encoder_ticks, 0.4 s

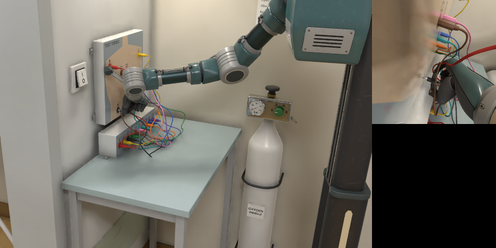R joints 32 25 -35 65 -10 -88 131, 611 -354 126, 38 -16 -91, -22 -97 7, 0, tips 17 35 106, 21 56 109, 7 45 62, -10 43 55, -22 42 51. Torso joints 903. Base. Camera 222 1074 656, 11 -93 -36, -99 -13 4
2412,2334,1645,2786,1938,1049,3541,0,17,35,106,21,56,109,7,45,62,-10,43,55,-22,42,51,903,0,0,2048

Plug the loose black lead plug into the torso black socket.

2417,2331,1645,2779,1937,1053,3540,0,19,51,97,22,40,98,7,45,63,-11,43,55,-22,42,50,903,0,0,2048
